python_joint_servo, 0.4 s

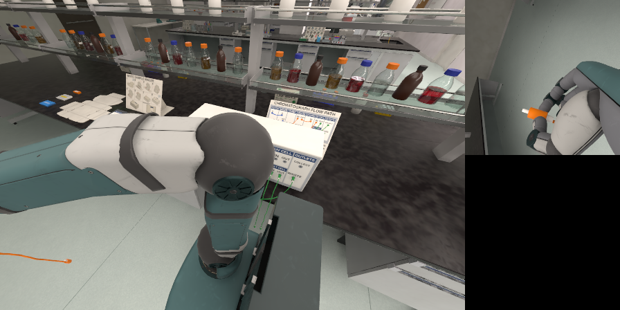R joints -26 -13 118 2 120, 540 261 1332, 53 84 5, 71 -42 -56, 1, tips 17 35 106, 18 57 108, 7 46 62. Torso joints 606. Base. Head -66 46. Camera -28 99 1559, 29 -64 -72, -91 -41 0
arm.servo_j([-0.459, -0.221, 2.052, 0.042, 2.098])
arm.gripper.move(0.001)
arm.move_thumb(0.017, 0.035, 0.106)
arm.move_index(0.018, 0.057, 0.108)
arm.move_middle(0.007, 0.046, 0.062)
torso.move(0.606)
base.move(0.000, 0.000, 0.000)
head.move(-1.149, 0.798)

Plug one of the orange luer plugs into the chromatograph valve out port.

arm.servo_j([-0.457, -0.218, 2.050, 0.042, 2.098])
arm.gripper.move(0.000)
arm.move_thumb(0.018, 0.043, 0.103)
arm.move_index(0.020, 0.049, 0.104)
base.move(-0.114, -0.001, 0.011)
head.move(-1.147, 0.798)
